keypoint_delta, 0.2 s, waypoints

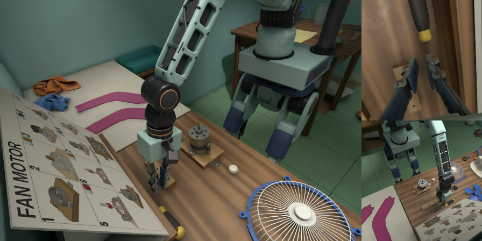R -111 505 346, -16 98 -14, -75 -21 -63, 17. Base. Camera 1338, -6 63 78, 100 10 0

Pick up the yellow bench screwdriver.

R489508492496499497496497497
